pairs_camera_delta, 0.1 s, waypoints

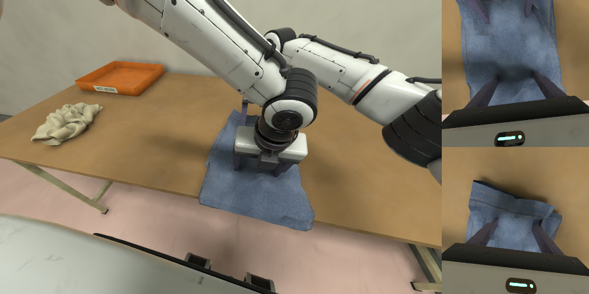R 132 -60 530, 1 67 74, 98 13 -13, 95. L 101 62 418, 5 47 88, 98 14 -12, 100. Base. Head 15 48. Camera 1184, 0 -67 -74

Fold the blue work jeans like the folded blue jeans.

R: position x=-1 y=+2 z=+1 rotation rx=-0.3 ry=-0.1 rz=+0.4 | L: position x=-1 y=+3 z=+0 rotation rx=-0.2 ry=+0.2 rz=+0.9 | base forward=-14 left=+0 turn_left=+0.3 | head pan=-0.1 tilt=+0.0
